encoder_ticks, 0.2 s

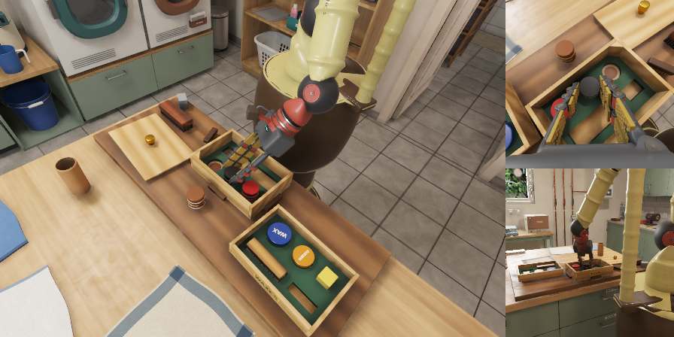R joints -47 -12 61 102 -67 37 -51, 443 220 952, 53 -24 -82, -41 -91 0, 41. Torso joints 254. Camera 693 616 1505, -40 -52 -76, -84 53 8
1515,1909,2743,3205,1290,2464,1467,41,254

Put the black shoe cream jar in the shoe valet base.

1515,1911,2743,3204,1290,2464,1466,56,254
